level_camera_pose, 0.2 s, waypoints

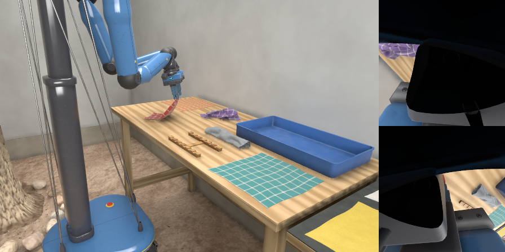R -65 336 1458, 22 98 1, 97 -21 -13, 2. L -55 337 1555, 22 97 -5, -97 22 13, 4. Base. Camera 478, 0 32 95, 100 -1 0
R484584614522598501597479487002 L486584639522597495403522513004 B500500500

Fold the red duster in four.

R483579614526597501596474490000 L485579639526597494404526510000
